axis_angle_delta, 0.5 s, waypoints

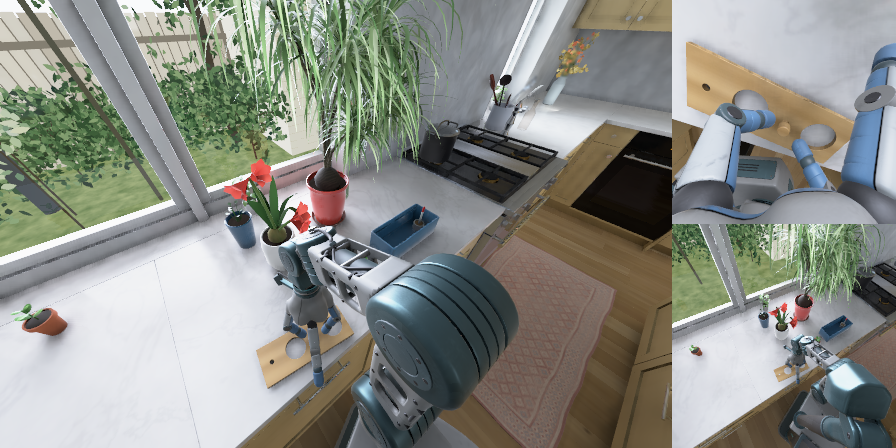R 185 370 954, -14 -12 -98, 65 -76 0, 37, tips 0 -28 157, 124 0 138, 0 28 158, -124 0 138. Base. Head 30 43. Camera 12 204 1555, 63 36 -69, 50 -87 0

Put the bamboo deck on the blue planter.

position: -0.2 -0.1 -1.2; rotation: 0.89 -0.41 0.20 0.2; gripper: 3.7; index: 0.0 0.0 0.0; middle: 0.0 0.0 0.0; ring: 0.0 0.0 0.0
base: 0.0 0.0 0.0
